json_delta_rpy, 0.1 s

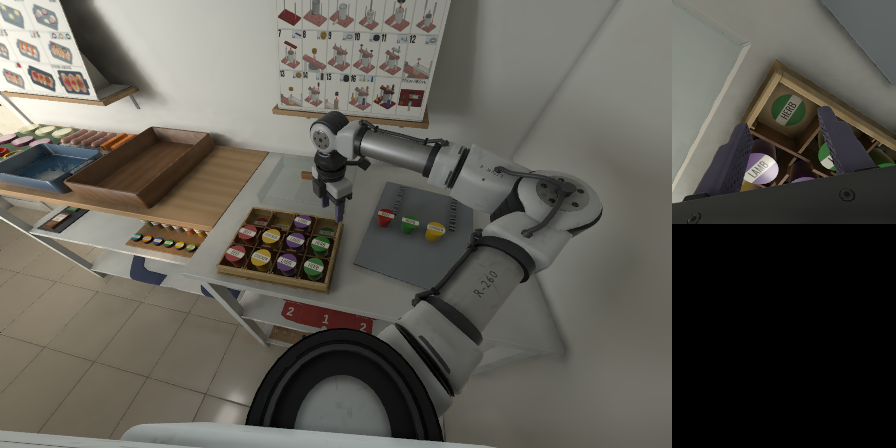R 679 42 92, 1 0 -100, -79 -61 -1, 58. Base. Camera 248 5 534, 65 4 -76, 6 -100 0

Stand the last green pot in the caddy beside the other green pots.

{"arm": {"position": {"x": 1.9, "y": -23.1, "z": 0.2}}}
